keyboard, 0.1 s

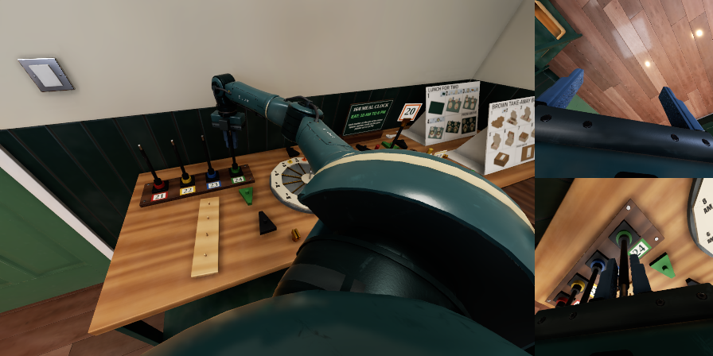R -137 351 621, -1 100 0, 97 1 -25, 19. L -473 284 -277, -1 100 0, -50 0 -86, 110. Base. Head -53 40. Camera 505, 0 64 77, 100 0 0

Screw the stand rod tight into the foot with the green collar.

R> q13
